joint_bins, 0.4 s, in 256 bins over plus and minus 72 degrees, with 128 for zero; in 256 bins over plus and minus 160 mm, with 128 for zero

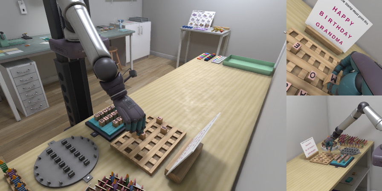R joints 33 65 19 69 3 15 -33, 706 -200 81, 0 0 -100, 100 1 0, 5, tips 14 34 124, 16 64 125, 6 44 67, -10 40 59, -21 39 54. Torso joints 751. Camera 1024 -537 503, -55 66 -51, 76 65 2

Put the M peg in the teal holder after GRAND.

97 117 88 146 145 114 168 0 128 128 128 128 128 128 128 129 125 128 129 127 128 129 127 128
